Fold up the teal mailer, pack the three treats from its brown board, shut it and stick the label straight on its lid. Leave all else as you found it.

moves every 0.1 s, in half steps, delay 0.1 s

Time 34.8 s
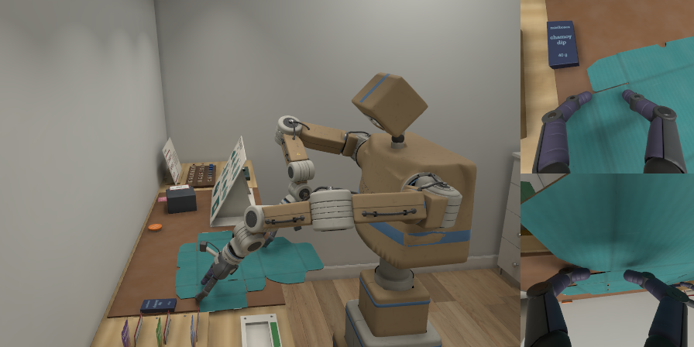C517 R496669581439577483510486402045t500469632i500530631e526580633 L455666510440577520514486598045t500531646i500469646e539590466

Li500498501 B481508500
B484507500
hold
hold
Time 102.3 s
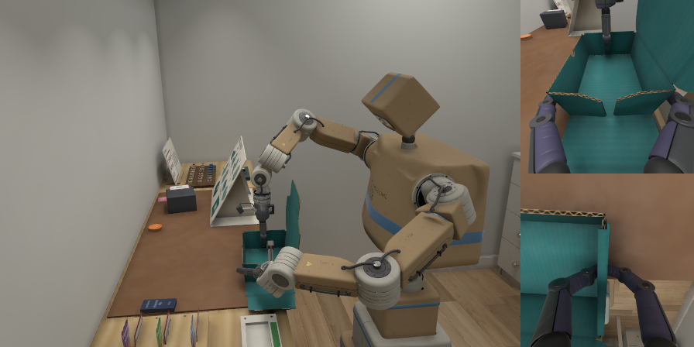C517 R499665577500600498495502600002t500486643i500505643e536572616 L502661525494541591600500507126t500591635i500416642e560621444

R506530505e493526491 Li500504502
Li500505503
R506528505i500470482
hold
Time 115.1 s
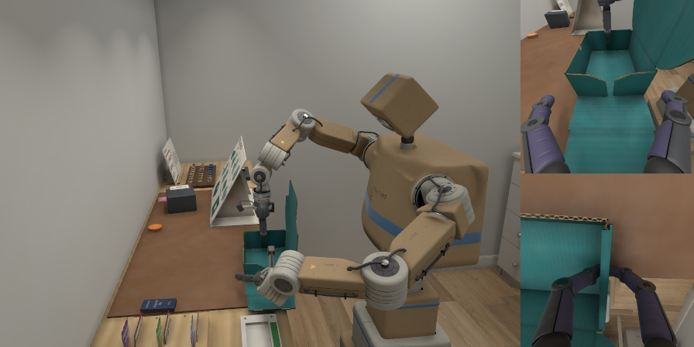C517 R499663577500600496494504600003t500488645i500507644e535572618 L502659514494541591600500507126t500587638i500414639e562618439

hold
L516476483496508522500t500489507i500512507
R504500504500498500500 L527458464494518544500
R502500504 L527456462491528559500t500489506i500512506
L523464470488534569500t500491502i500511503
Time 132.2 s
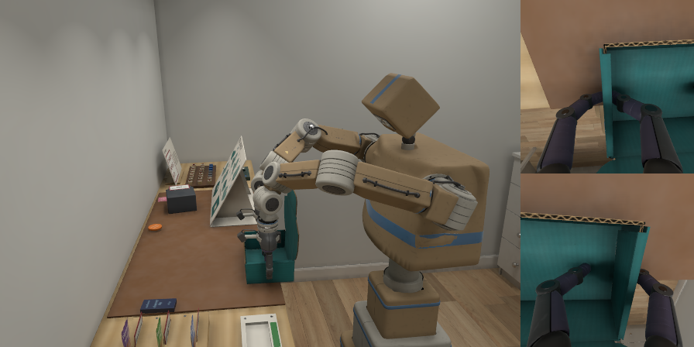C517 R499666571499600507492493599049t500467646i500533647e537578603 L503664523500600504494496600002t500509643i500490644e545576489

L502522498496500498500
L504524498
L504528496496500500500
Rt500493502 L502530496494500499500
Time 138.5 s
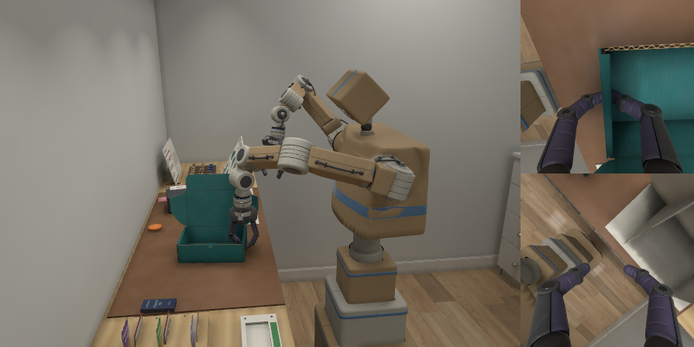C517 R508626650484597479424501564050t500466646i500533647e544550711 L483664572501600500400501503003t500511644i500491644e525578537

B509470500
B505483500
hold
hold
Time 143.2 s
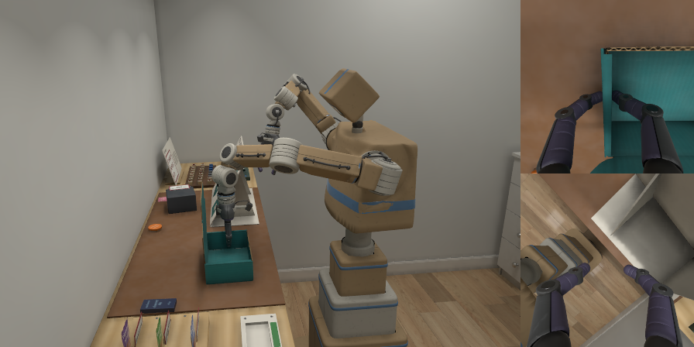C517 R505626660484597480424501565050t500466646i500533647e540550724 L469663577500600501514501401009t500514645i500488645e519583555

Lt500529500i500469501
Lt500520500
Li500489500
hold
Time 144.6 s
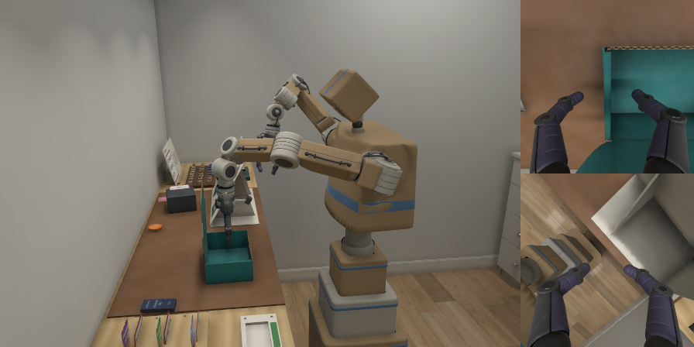C517 R505626660484597480424501565050t500466646i500533647e540550724 L469653577499600501512501401072t500545646i500456646e522575556

L509440489497536506500
L510454483495558508500
L510462479495572510500
L510464477495574512500
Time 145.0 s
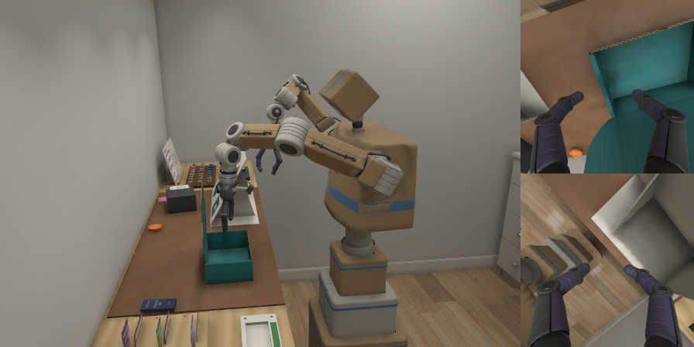C517 R505626660484597480424501565050t500466646i500533647e540550724 L470644575494600499479498402072t500545646i500456646e524568552

L510462477493572511500
L508460477489574511500
L506460474487574511500
L506458474487574511500
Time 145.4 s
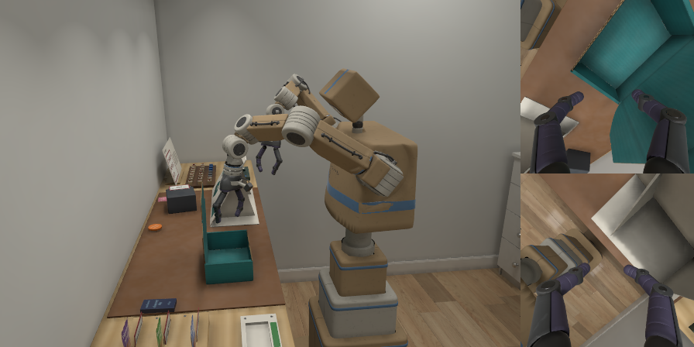C517 R505626659484597480424501565050t500466646i500533647e540550724 L471636570485599498431488428072t500545646i500456646e529558544

L504458472485574511500
L505458470483572511500e520480474
L505456470481572510500e518484473
L501454468479572510500e520484476
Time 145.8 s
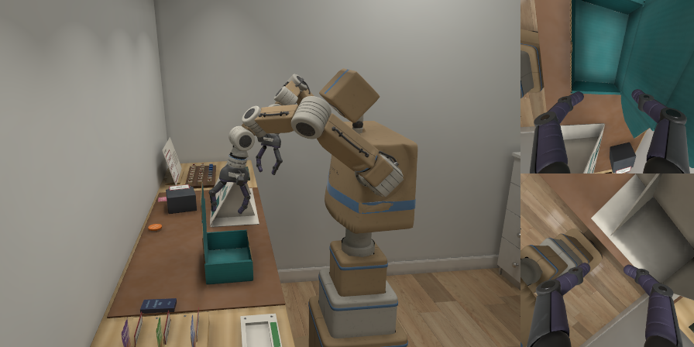C517 R505626659484597480424501565050t500466646i500533647e540550724 L471627564476597498406476477072t500545646i500456646e536551538

L501452466477570510500e522480480
L501450466475570510500e522484478
L499448464473572510500e522486480
L497448462473570508500e520488482
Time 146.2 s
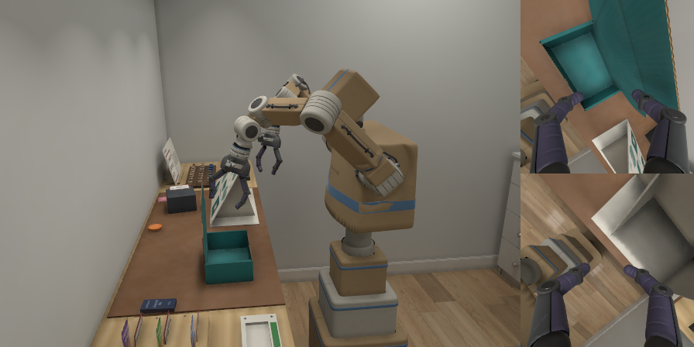C517 R505626659484597480424501565050t500466646i500533647e540550724 L470617557467594497411470533072t500545646i500456646e541546531

L495444459471570508500e518490481
L494442457469570509500e521488484
L494440455467568509500e521488486
L492436453465566509500e521488490
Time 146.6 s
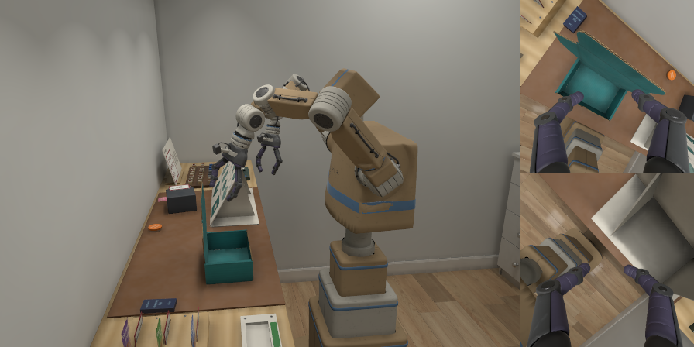C517 R505626659484597480424501565050t500466646i500533647e540550724 L468605548459591496443477579072t500545646i500456646e547543526

L492438455465564509500e516490495
L492440457465560507500e514492497
L495458469476542504500
L499478486488520503500
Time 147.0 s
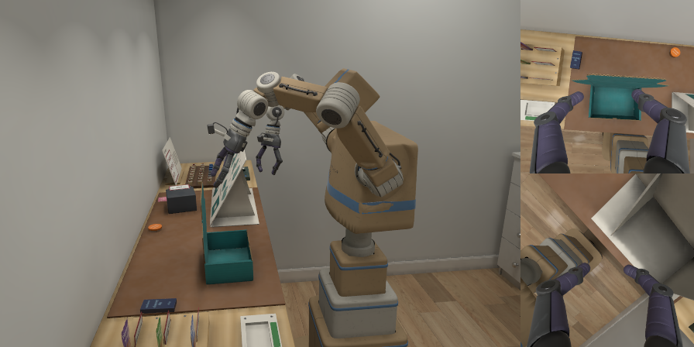C517 R505625659484597480424501565050t500466646i500533647e540550724 L466592538451587495484497599072t500545646i500456646e551541524

hold
hold
hold
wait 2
L502500502
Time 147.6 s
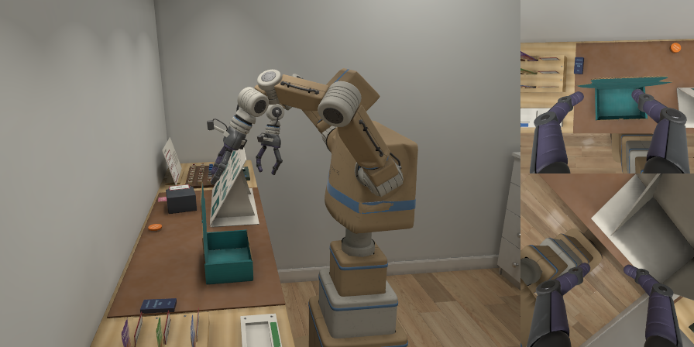C517 R505626659484597480424501565050t500466646i500533647e540550724 L466591537450587494489500599072t500545646i500456646e552540524

hold
hold
hold
B499499495
B497498482
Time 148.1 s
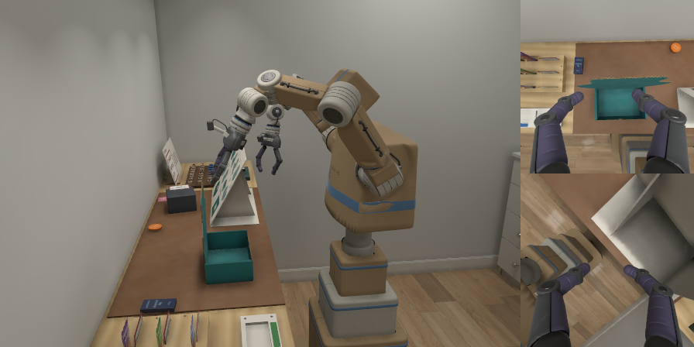C517 R505626659484597480424501565050t500466646i500533647e540550724 L465591538450587494489500599072t500545646i500456646e552540524

B495497465
B493495451
B491494441
B491494438
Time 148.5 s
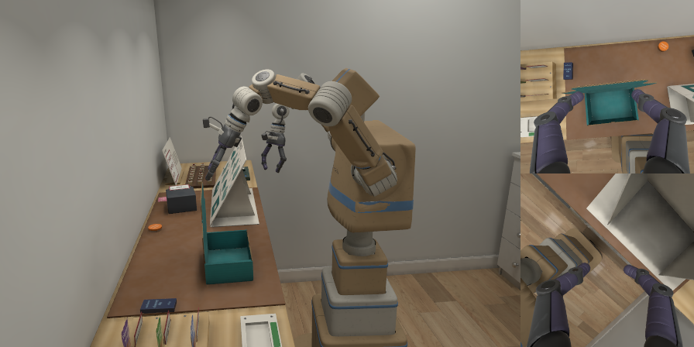C517 R511626669482597482430501572050t500466646i500533647e552550730 L460591551450587499499500600072t500545646i500456646e546540530

B491494440
B493495451
B495497467
B497498483
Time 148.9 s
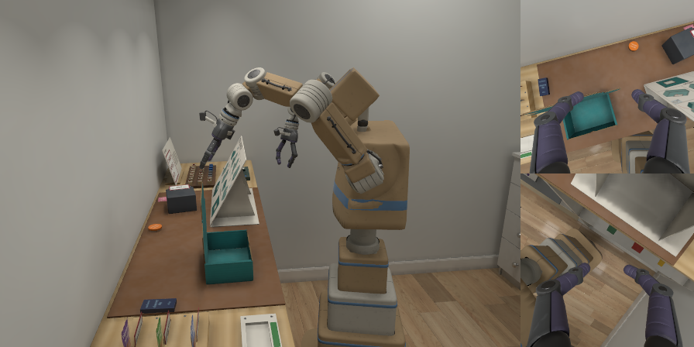C517 R525626685479596485443501582050t500466646i500533647e576550737 L455591578451587508516500599072t500545646i500456646e535540542

B498498488
B498497476
B497495459
B495493446
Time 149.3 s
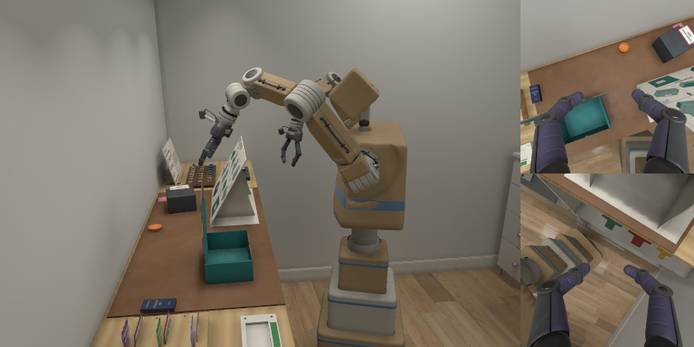C517 R531626691478597487450501587050t500466646i500533647e589550740 L453591590452587512524500597072t500545646i500456646e529540550

B494492439
B494492439
B495493444
L501498497 B496495458
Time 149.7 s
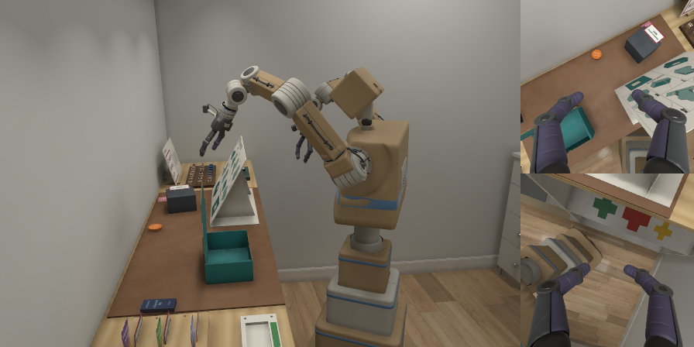C517 R549626705476597490466501594050t500466646i500533647e613550743 L454591619454587520541500591072t500545646i500456646e521540565

B497496472
B499498487
B501500485
B503500470
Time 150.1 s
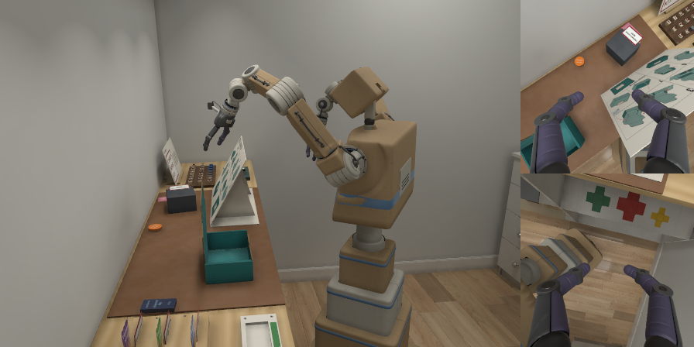C517 R556626709475597492474501596050t500466646i500533647e622550742 L455591631456587523547500588072t500545646i500456646e518540572

B505499453
B506498442
B506498437
B505499439
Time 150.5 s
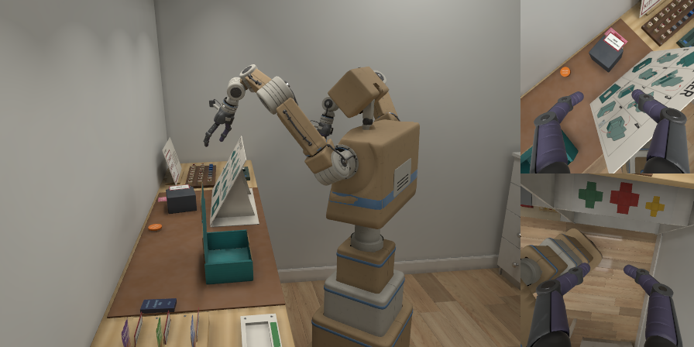C517 R565626715475597496486501599050t500466646i500533647e634550740 L455591650459587529558500582072t500545646i500456646e511540583

B504499449
B504499461
B502499479
hold
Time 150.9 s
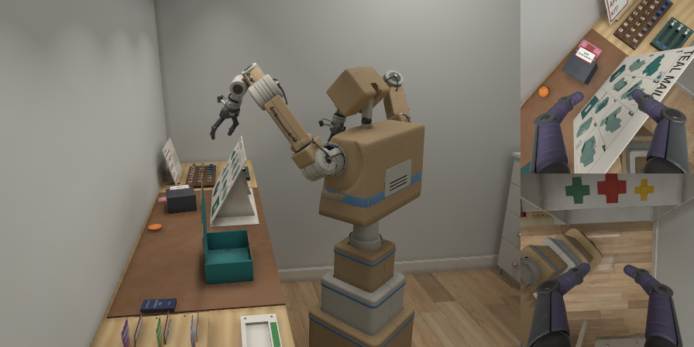C517 R579626722474597500501501600050t500466646i500533647e650550736 L460591675464587535570500572072t500545646i500456646e505540599

hold
hold
hold
hold
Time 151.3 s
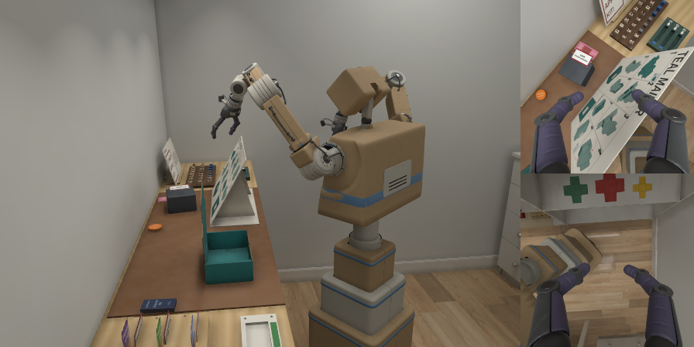C517 R580626722474597500502501600050t500466646i500533647e652550735 L460591676465587535571500571072t500545646i500456646e504540600

hold
hold
L498502493
L480520478500492500500
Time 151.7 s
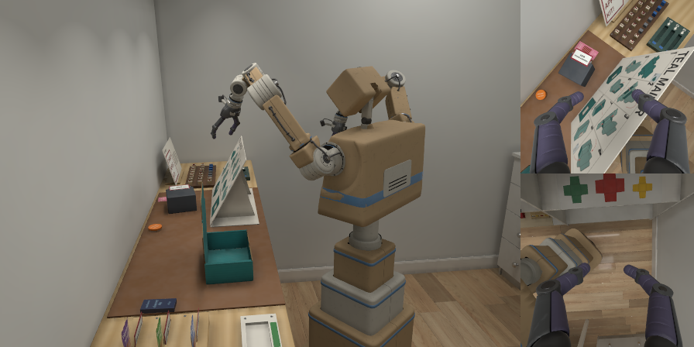C517 R580626722474597500502501600050t500466646i500533647e652550735 L460591677465587535571500571072t500545646i500456646e504540600

L459542458500486497500
L447554446498482496500e453534477
L442558442497478497500
L441560440499476499500
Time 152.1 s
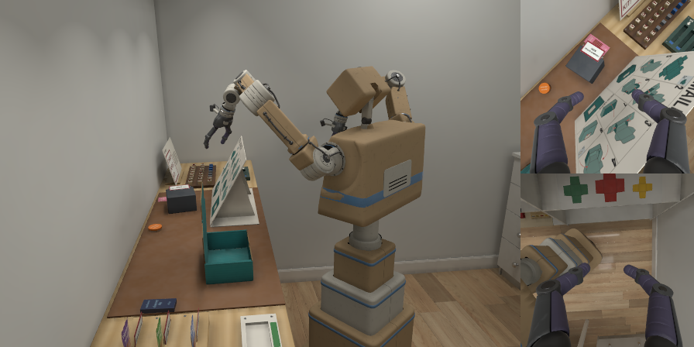C517 R579626722474597500502501600050t500466646i500533647e652550735 L449602666462588529561500579072t500545646i500456646e495546595

L442560442499476499500
L445558445499476499500
L445558445499476499500
L444560446499474501500
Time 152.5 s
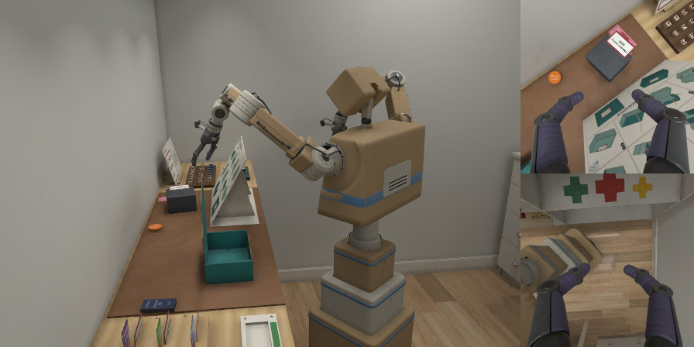C517 R579626722474597500502501600050t500466646i500533647e652550735 L436616654459589521545499589072t500545646i500456646e488553590

L444560446499474501500e467546494
L442560445499474501500
L442560445500474503500
L442560445500472503500e472550498
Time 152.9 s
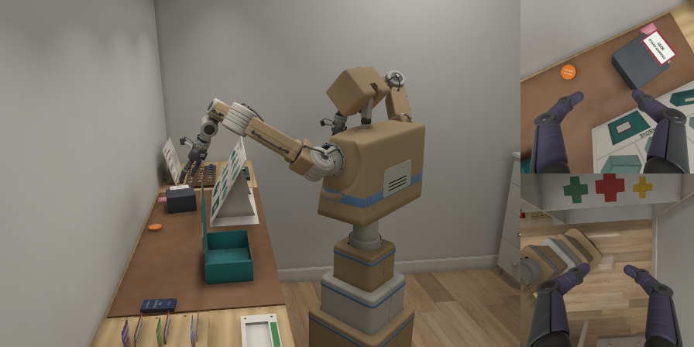C517 R579626722474597500502501600050t500466646i500533647e652550735 L422630642455589512527500596072t500545646i500456646e482562588

L444558446500474503500
L442560445500474503500e476554502
L444558446502474504500e477556506
L445556447500476506500e480556509
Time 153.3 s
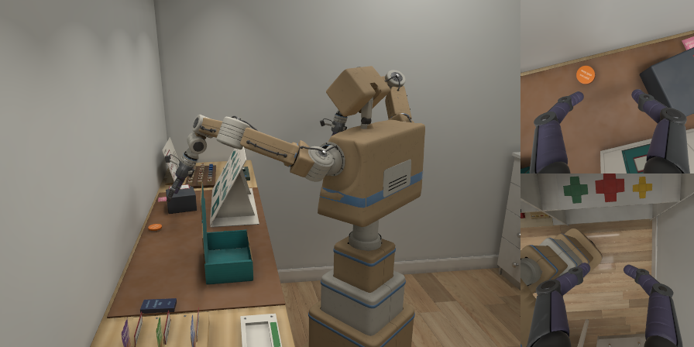C517 R579626722474597500502501600050t500466646i500533647e652550735 L409644630453588503507500600072t500545646i500456646e477574587

L449552452500478506500e483556512
L457544458502482504500
L465534467500486503500
L483516481
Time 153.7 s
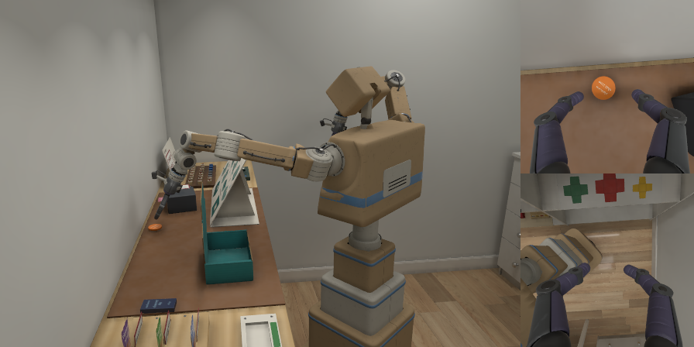C517 R579626722474597500502501600050t500466646i500533647e652550735 L399654622451587497494500600072t500545646i500456646e474582589

L497502494500498503500
hold
hold
hold
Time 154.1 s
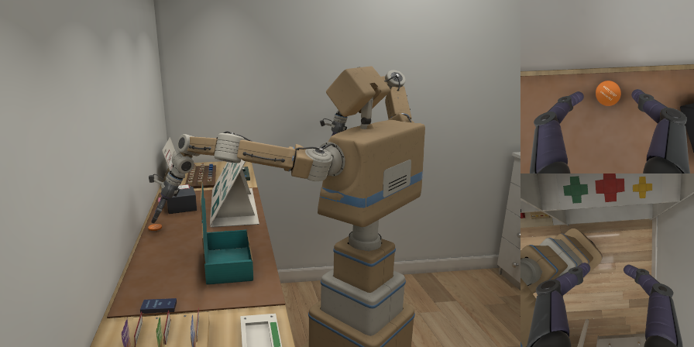C517 R579626722474597500502501600050t500466646i500533647e652550735 L397655620450587496492500600072t500545646i500456646e474584590

hold
L506496500
L506494503
hold
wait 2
